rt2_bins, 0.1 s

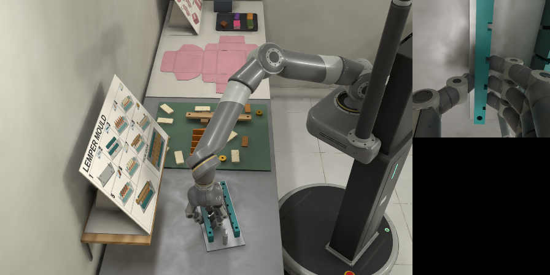R 189 660 46, 0 -3 -100, -58 -82 2, 12, tips 0 -19 176, 30 17 178, 0 17 177, -30 17 177. Base. Camera -471 1307 1269, 52 -52 -68, -72 -70 -2

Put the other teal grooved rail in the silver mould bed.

0 128 128 128 128 128 128 255 128 128 128 128 128 128 128 128 128 128 128 128 128 128 128
